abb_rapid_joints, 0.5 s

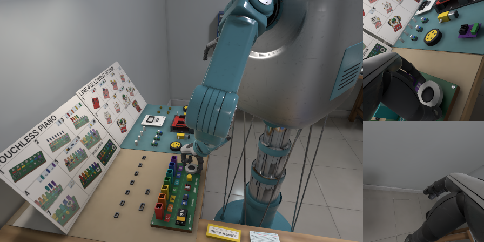R joints 64 36 -78 94 35 -68 64, 542 -165 255, 0 0 -100, 100 0 0, 96, tips 15 -12 123, 21 106 124, 4 106 125. L joints -42 53 -31 112 -41 -42 100, 143 330 32, 0 -1 -100, -98 -19 0, 35, tips 16 -12 124, 15 -79 125, 7 -45 64. Torso joints 494. Base. Camera -376 774 668, 67 -52 -53, -62 -78 -2
T_ROB_R: MoveAbsJ [63.6,36.2,-77.6,94.3,34.9,-68.0,63.6], vmax, fine, tool0;
T_ROB_R: g_MoveTo 96.0;
T_ROB_R: Set_thumb [15.0,-12.0,123.1];
T_ROB_R: Set_index [21.2,105.6,124.3];
T_ROB_R: Set_middle [4.0,106.3,125.3];
T_ROB_L: MoveAbsJ [-41.7,52.6,-31.0,111.7,-40.6,-42.2,99.7], vmax, fine, tool0;
T_ROB_L: g_MoveTo 34.9;
T_ROB_L: Set_thumb [15.7,-12.3,124.2];
T_ROB_L: Set_index [15.3,-79.5,125.3];
T_ROB_L: Set_middle [6.5,-45.0,63.9];
Set_torso [493.7];
Set_base [0.0,0.0,0.0];

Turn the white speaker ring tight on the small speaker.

T_ROB_L: MoveAbsJ [-36.6,22.8,-19.4,112.4,-31.6,-80.4,111.9], vmax, fine, tool0;
T_ROB_L: g_MoveTo 34.6;
T_ROB_L: Set_thumb [15.8,-12.6,124.2];
T_ROB_L: Set_index [15.3,-80.3,125.3];
T_ROB_L: Set_middle [6.5,-43.6,73.8];
Set_base [0.1,-0.1,0.0];
